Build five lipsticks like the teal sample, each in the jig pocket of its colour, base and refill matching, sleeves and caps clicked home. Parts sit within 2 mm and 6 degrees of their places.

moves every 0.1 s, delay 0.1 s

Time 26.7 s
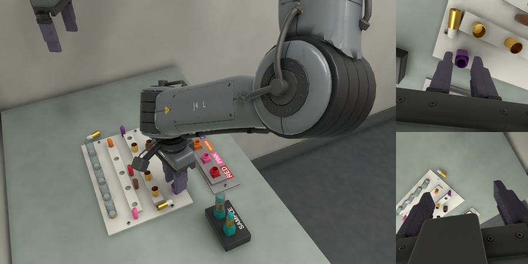C543 R416604446500600500512500599094e500556480 L486660376500600499440501580030e529553322

L500504500
L500502500500501500500
hold
hold
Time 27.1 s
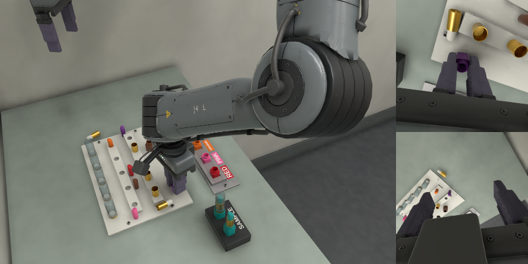C543 R416604446500600500512500599094e500556480 L486662376500600500440501580019e529553323

hold
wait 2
L501489508499501501500
L502480519498502501500
L505484535497504501500
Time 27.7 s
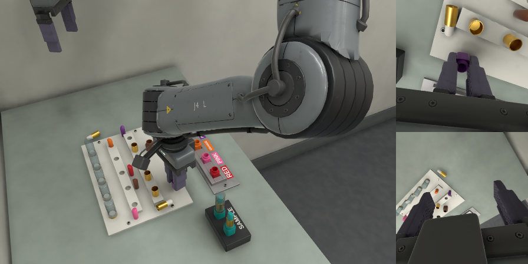C543 R416604446500600500512500599094e500556480 L486659378499600499441501581019e529553322

L506492550497506501500
L508497558497507501500
L508499559496508501500
L507500557496508501500
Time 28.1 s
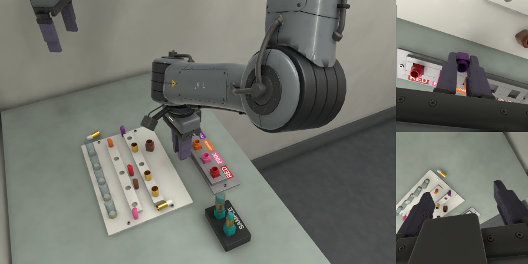C543 R416604446500600500512500599094e500556480 L490655400497600494449504586019e528560332

L507501553497506501500
L505506539497505500500
L503510524498503500500
L501507510
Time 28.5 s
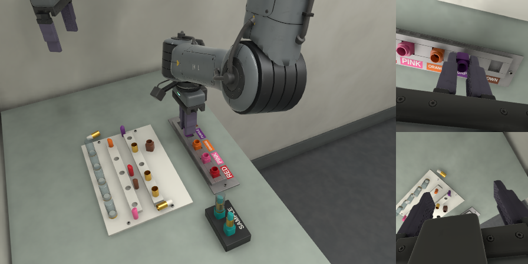C543 R417604446500600500512500599094e500556480 L492657420496599489457508590019e522567349

L501502502
hold
hold
L500501500
L500503500
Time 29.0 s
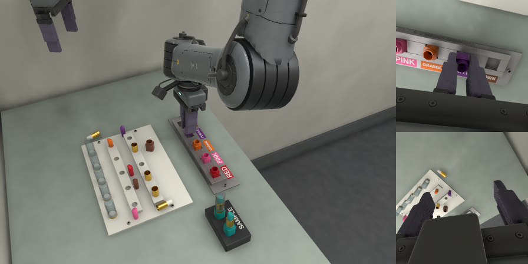C543 R416604446500600500512500599094e500556480 L493658422496599489457508590019e520568352

L501504500
L502503502
L501502504
L500502503501500499500
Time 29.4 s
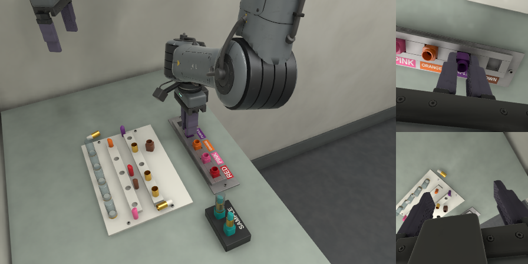C543 R416604446500600500512500599094e500556480 L493660422496599489457508590019e520568352

L501502501503501499500
L501503500505500499500
L500504500506500498500
L500504500506500497500
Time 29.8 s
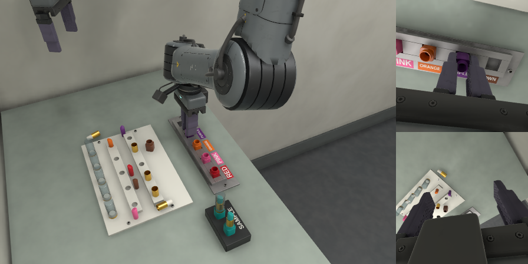C543 R416604446500600500512500599094e500556480 L493661422497600493457505590019e519568351

L500504499505500498500
L500502499503500499500
hold
L500500500
